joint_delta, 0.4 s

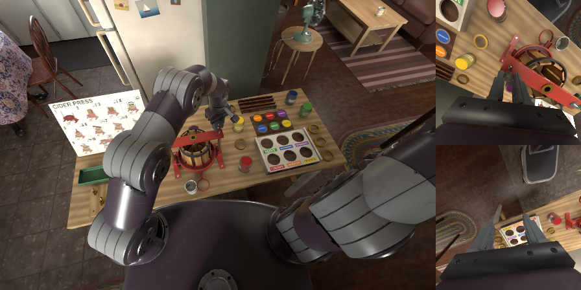R joints 59 1 28 118 1 33 -60, 209 -435 379, 0 1 -100, 0 100 1, 60. L joints -23 46 23 67 -1 43 59, 510 -5 268, 1 1 -100, -57 82 0, 21. Torso joints 908. Base. Camera 9 -3 967, 50 0 -87, -1 -100 0

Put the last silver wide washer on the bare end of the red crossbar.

R500500500500500500500500 L489496511512500481511479 B500500500
